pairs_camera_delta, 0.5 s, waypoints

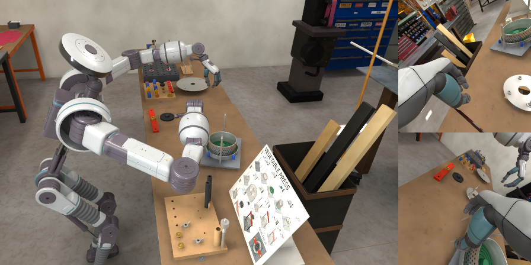R -41 -5 1848, 10 83 55, -16 -53 83, 85, tips 21 5 153, 30 109 155, 6 113 155. L 82 -328 2201, -3 84 55, -89 -27 37, 16, tips 21 -40 153, 30 -76 155, 6 -76 155. Base. Camera 1107, 3 -84 -54

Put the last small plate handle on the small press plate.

R: position x=+17 y=-69 z=+104 rotation rx=+0.0 ry=+2.0 rz=+0.6 grip=-17 thumb thumb_x=+0 thumb_y=+6 thumb_z=+0 index index_x=+0 index_y=-2 index_z=-1 middle middle_x=+0 middle_y=-6 middle_z=-1 | L: position x=+0 y=+0 z=+0 rotation rx=-0.1 ry=+0.0 rz=+0.0 thumb thumb_x=+0 thumb_y=+0 thumb_z=+0 index index_x=+0 index_y=+0 index_z=+0 middle middle_x=+0 middle_y=-1 middle_z=-1 | base forward=+0 left=+0 turn_left=+0.0
